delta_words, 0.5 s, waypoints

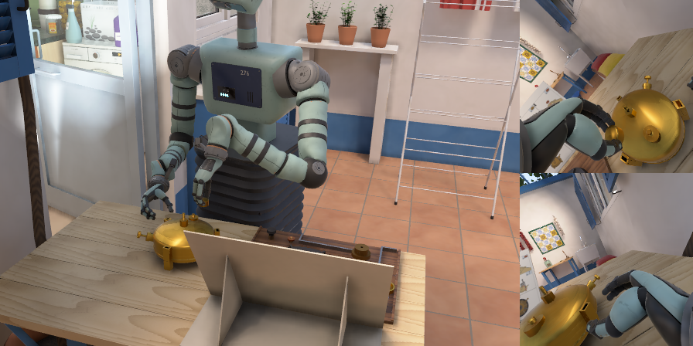R -270 733 1398, 57 36 -74, -79 0 -61, 45, tips 13 11 105, 18 68 105, 4 68 105. L -137 648 1317, 0 100 1, 37 -1 93, 20, tips 13 -22 104, 20 -54 105, 6 -55 105. Base. Camera 805, 1 39 92, 100 -3 0

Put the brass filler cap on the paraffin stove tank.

R away 1 tipaway 0 close 1t500500500i500499500m500500500 L left 30 down 25 away 24 tipnear 1 ccw 2 close 15t502483495i499508497m499508497 B500500500
